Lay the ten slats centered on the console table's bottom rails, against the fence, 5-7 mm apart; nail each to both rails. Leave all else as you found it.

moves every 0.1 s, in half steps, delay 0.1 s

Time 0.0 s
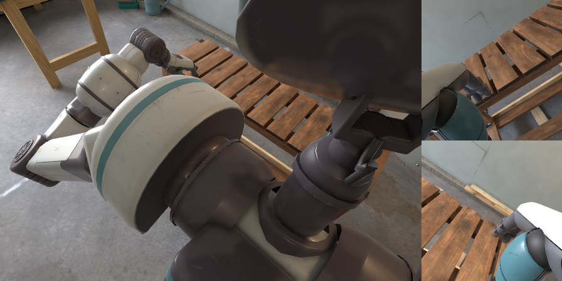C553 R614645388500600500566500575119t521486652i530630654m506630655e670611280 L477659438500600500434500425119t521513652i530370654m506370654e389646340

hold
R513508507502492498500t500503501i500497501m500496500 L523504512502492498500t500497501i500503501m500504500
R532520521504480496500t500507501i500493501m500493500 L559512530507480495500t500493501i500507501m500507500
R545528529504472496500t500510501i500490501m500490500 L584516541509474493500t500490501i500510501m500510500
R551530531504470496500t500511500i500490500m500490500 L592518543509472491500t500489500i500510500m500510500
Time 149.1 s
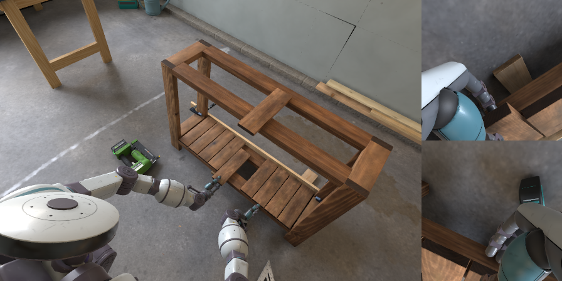C553 R589855392580500560501600499030t522532653i530583655m506583655e535766271 L529856439566483573490402486030t522467653i530417654m505416654e401776391

L456492455498492502500e463504508
L472476481491480509500
Rm500502501 L484462500487472513500
L487460505486470515500
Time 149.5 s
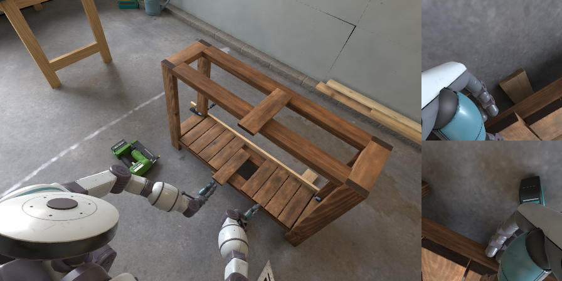C553 R589855392580500560501600499031t522532653i530583655m506583655e535766271 L519855429563485576492401488030t522467653i530417654m506416654e393777393

Rm500502500 L492470503489478513500
L498484502493488505500
hold
hold
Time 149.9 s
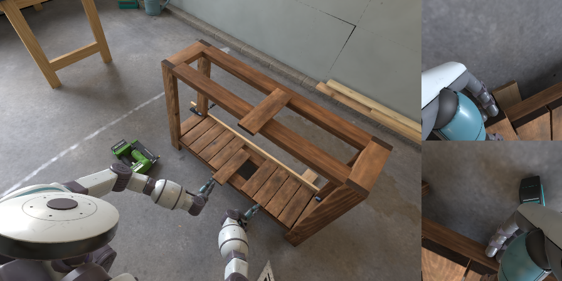C553 R589855392580500560501600499031t522532653i530583655m506584654e535766271 L516848430550499587503400497030t522467653i530417654m506416654e395775394

L505502511504500502500
Rm499502501 L510502519506500505500
L510502517504500504500
L507502511
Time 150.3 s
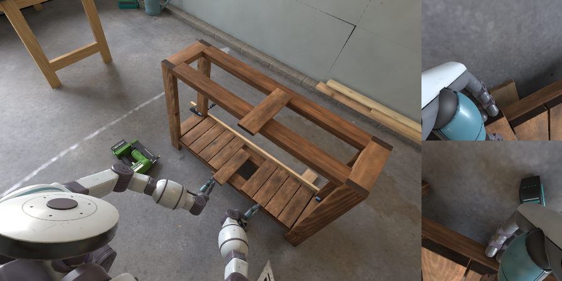C553 R589855392580500560501600499031t522532653i530583655m506584654e535766271 L517848432549498587504400495030t522467653i530417654m506416654e397775394

L515500514
L522498522
L525498529
Rm500501502 L525500529
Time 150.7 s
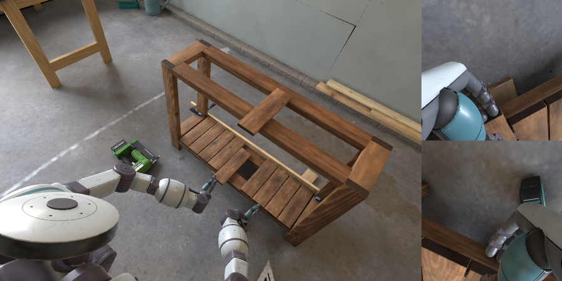C553 R589855392580500560501600499031t522532653i530583655m505584654e535766271 L520848436549498587505400494030t522467653i530417654m506417654e400774393

L525500527
L524500524498500500500
Rm500502501 L512500517
Lm501500501
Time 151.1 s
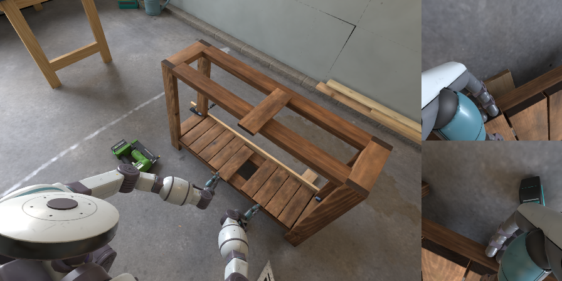C553 R589855392580500560501600499030t522532653i530583655m506583655e535766271 L526848442549498587505400495030t522467653i530417654m506417654e405773392

hold
hold
L498500498
L499498494500500498500m499500499
L501500492496500496500
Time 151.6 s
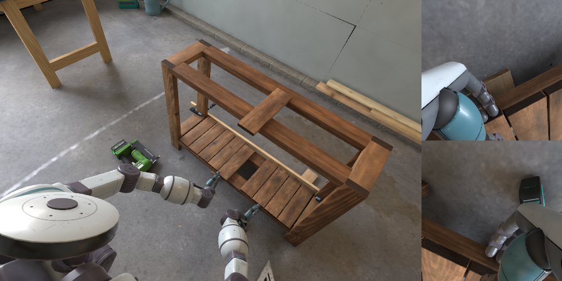C553 R589855392580500560501600499030t522532653i530583655m506583655e535766271 L526848442549498587505400495030t522467653i530417654m506417655e406773392

Rm500502500 L505500492495500493500
L506500499496500496500
L506500503
L507500507
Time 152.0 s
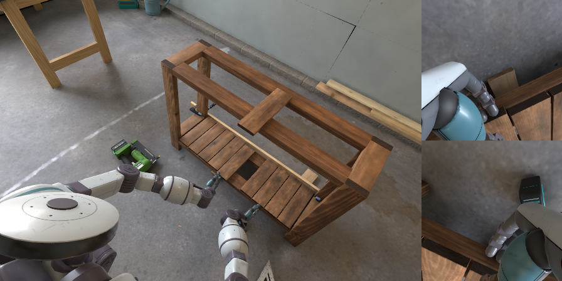C553 R589855392580500560501600499031t522532653i530583655m506584654e535766271 L527848441548499587502400498030t522467653i530417654m505417654e405773392

L509500509
L511500511
L509500511m500500501
L505500507
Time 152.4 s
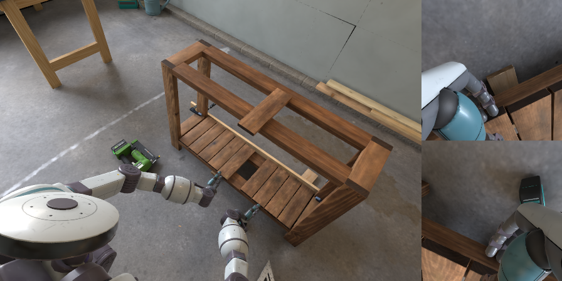C553 R589855392580500560501600499031t522532653i530583655m506584654e535766271 L529848443549499587502400498030t522467653i530417654m506417654e407772392

hold
hold
Rm501501501
L500500500498500498500
L502500502
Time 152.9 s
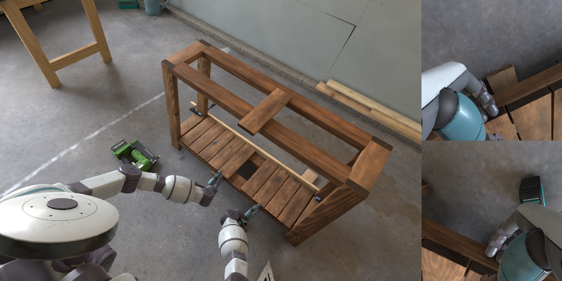C553 R589855392580500560501600499031t522532653i530583655m506584654e535766271 L529848444549499587502400498030t522467653i530417654m505417655e408772392

Rm500501501 L506502505
L507500507
Rm499501501 L505500507
Lm500499500
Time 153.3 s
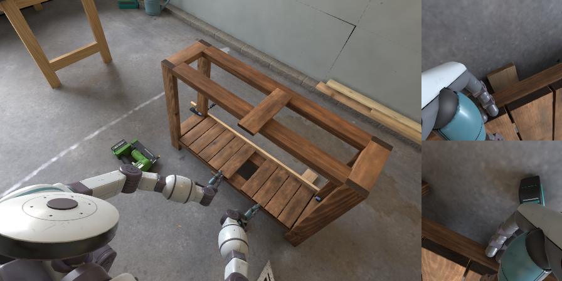C553 R589855392580500560501600499030t522532653i530583655m506583654e535766271 L530848444549499587501400498029t522467653i530417654m506418654e408772391

hold
hold
L496498498m500498501
L493498493
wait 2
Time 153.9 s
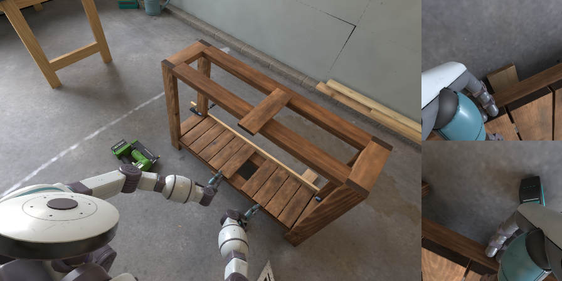C553 R589855392580500560501600499030t522532653i530583655m506583655e535766271 L529848444549499587501400498030t522467653i530417654m506416655e408772392

hold
R496498496t500497500i500503500m500505501 L489500489m500501500e491498507
R487490487m500506501 L478500480
R471464469m500503500 L469502487
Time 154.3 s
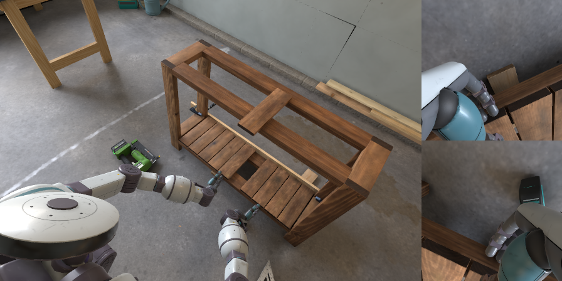C553 R589855392580500560501600499031t522532653i530583655m506583655e535765271 L529848443549499587501400498030t522467653i530417654m506416655e407772392

R458432460m500499499 L464504500
R455408467502498500500 L458506518
R453394485e539456454 L457508530
R455386504500496500500 L456510536
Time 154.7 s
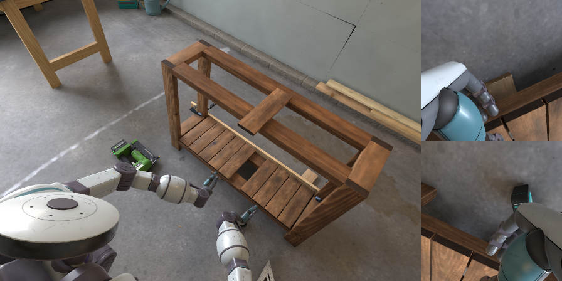C553 R581842385580500560500600499036t521530653i530586655m506587655e541761259 L521849442549499587501400498030t522467653i530417654m506417655e399773395

R456380516500494498500 L458508536
R458380520502494498500 L458508536
R458378522502496500500e524458500 L458508536
R457378524500496500500e523456508 L458508536
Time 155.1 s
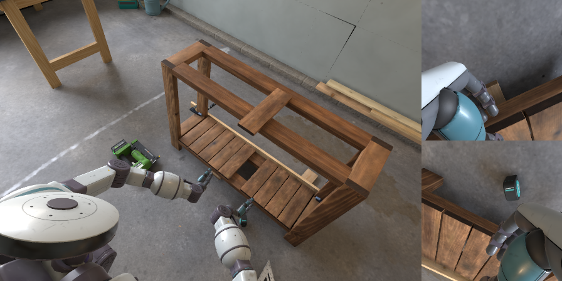C553 R572821386578501563500600499036t522530653i530586655m506587655e548751254 L513851449549499587501400498030t522467653i530417654m506417655e391772399

R457378524500494498500e521458510 L456508536
R458378522502494498500e519460512 L458508536
R458378522502496500500e518458518 L458508536
R456378522502496500500 L458508536
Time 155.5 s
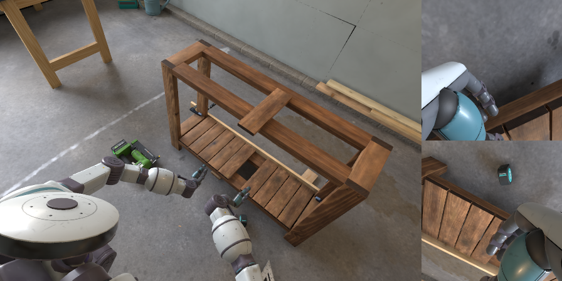C553 R562795391575501566500600499036t522530653i530586655m506587654e553742256 L503852457548499587501400498030t522467653i530417654m506417655e384771402

R455378524500494498500 L456510536498500500500
R455380524500494498500 L460508536
R457378524502494500500e513454533 L464508539500500500500
R458378522502494500500e512448537 L479506530
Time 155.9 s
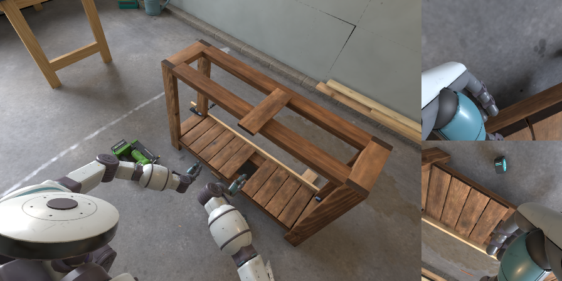C553 R551766396571500570500600499036t522530653i530586655m506587654e556733261 L493854466548499587500400499030t522467653i530417654m506417655e377769404

R458376522500496500500 L494502521
R458378522500496500500 L505500515
R457378524500494500500 L507500513
R465376525 L507500511
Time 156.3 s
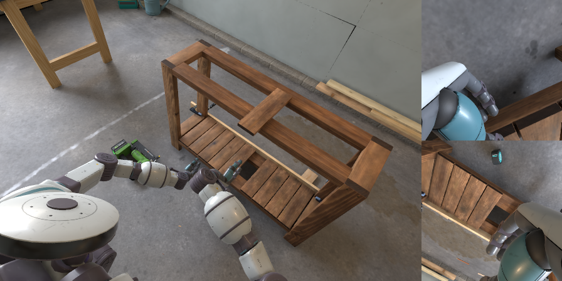C553 R542740400568501573500600499036t522530653i530586655m506587654e558723270 L491855471549499587500400499030t522467653i530417654m506417655e376768405

R475378526502496500500 L507500511
R491386525 L509502509e514494503
R506394525 L511500509
R516396526e499442530 L509500511
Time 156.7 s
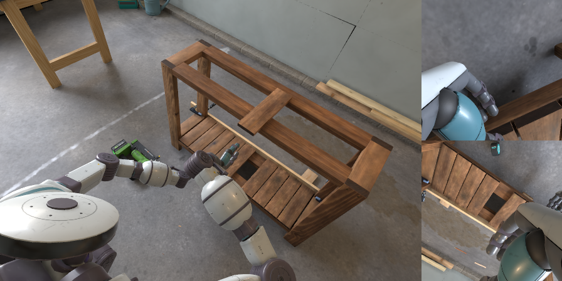C553 R536717404566501575499600500036t521530653i530586655m506587654e558712279 L492855473549499587500400499030t522467653i530417654m506417655e378768405

R519404526e500442524 L509500511
R513440515
R506480505
Lm500499500
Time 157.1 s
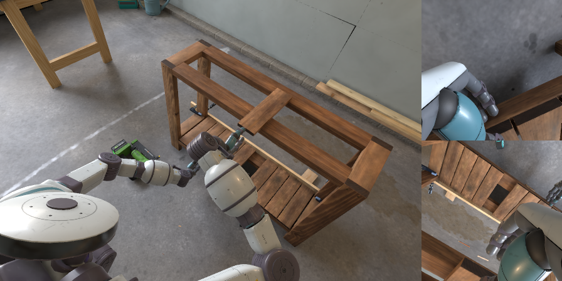C553 R539695410566501575499600500036t521530653i530586655m506586654e558701285 L494855475549499587501400499030t522467653i530417654m506417654e380767405

hold
R504502504t500501500i500498500m500498500
R521502526t500504500i500494500m500495500
R539502550m500495500 Lm500499501
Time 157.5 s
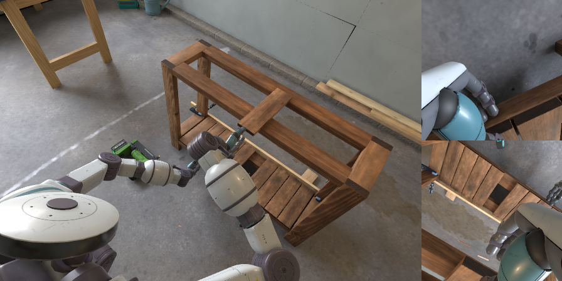C553 R539695410566500575499600500036t521530653i530586655m506586654e558701285 L494855475549499587501400499030t522467653i530417654m506417654e381767405

R548502563t500504500i500494500m500495500
R546500559i500494500m500495500
R529500535500500498500t500503501i500494500m500495500 Lm500498501
R509500513i500494500m500495500
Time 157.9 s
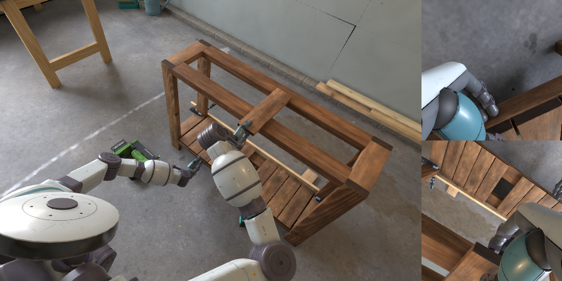C553 R549695422566501575499600500024t522534653i530578655m506579655e556701290 L494855475549499587501400499030t522467653i530417654m506417654e380767405

Rt500504500i500494500m500495500
Rt500506500i500499500m500495500
Rt500503500m500495500
R500496498502500498500t500507498i500493498m500498499
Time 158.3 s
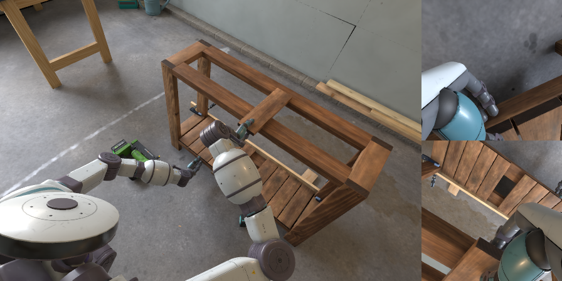C553 R550696424566500575500600500016t522537654i530574656m506574655e556701291 L494855475549499587501400499030t522467653i530417654m506417654e380767405

R495484493511500491500t501517495i500484495m500494497
R489472487522500482500t502528490i499479492m501491495 Lm499497501
R482470480526500477500t503531488i499479491m501490495 Lm499497502
R476476476529500475500m501492496
